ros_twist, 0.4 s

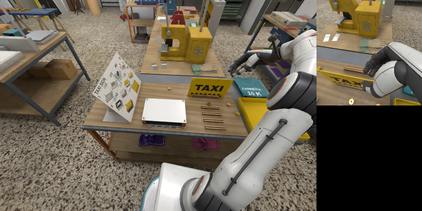R 723 -157 259, -14 52 -84, 99 3 -14, 22, tips 22 45 177, 34 88 178, 9 88 178, -14 57 93, -31 55 84. Base. Head 11 51. Camera 17 170 709, 62 13 -78, 20 -98 0

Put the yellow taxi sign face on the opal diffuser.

twist: {linear: {x: 0.034, y: -0.041, z: -0.081}, angular: {x: -0.04, y: -0.31, z: 0.23}}
gripper: {position: 0.022}
thumb: {thumb_x: 0.000, thumb_y: 0.000, thumb_z: 0.000}
index: {index_x: 0.000, index_y: 0.000, index_z: 0.000}
middle: {middle_x: 0.000, middle_y: 0.000, middle_z: 0.000}
ring: {ring_x: 0.000, ring_y: 0.000, ring_z: 0.000}
little: {little_x: 0.000, little_y: 0.000, little_z: 0.000}
cmd_vel: {linear: {x: 0.000, y: 0.000}, angular: {z: 0.000}}
head: {pan: 0.00, tilt: 0.00}
